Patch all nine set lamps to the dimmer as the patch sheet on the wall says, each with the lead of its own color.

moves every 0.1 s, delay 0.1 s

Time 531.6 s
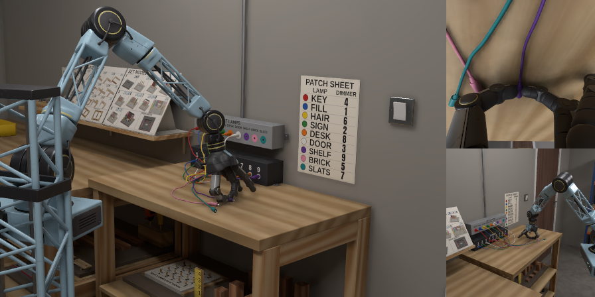C511 R505644754523597494556492582005t500483657i530628654m500511660r470620661e404502739

Ri500499500
Ri500501499
hold
hold
hold
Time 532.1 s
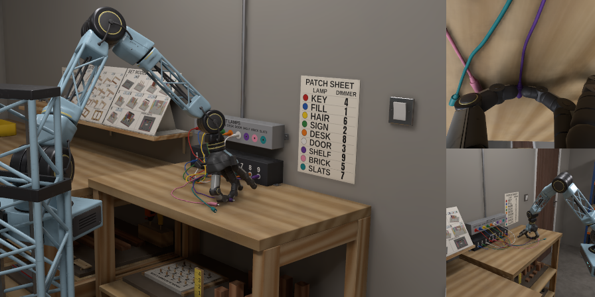C511 R505644754523597493556492583005t500483657i530627655m500511660r470626656e404502739

hold
R500491500
R500479500
R500465501
R500458503500498500500
R500455512502493499500e485482479
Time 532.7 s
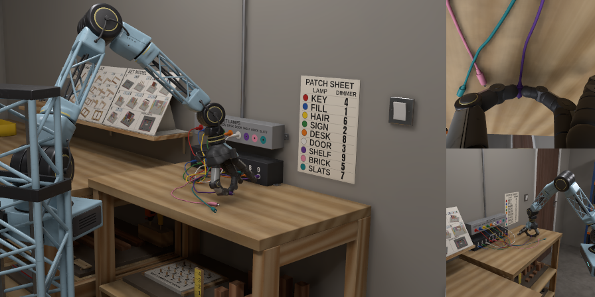C511 R505634754523597494556492583004t500483657i530627655m500511660r470626656e399496733

R501456524505486498500e490481474
R501461538508477498500e500482469
R502467546510472499500
R503469550511469500500
R502469552511468501500
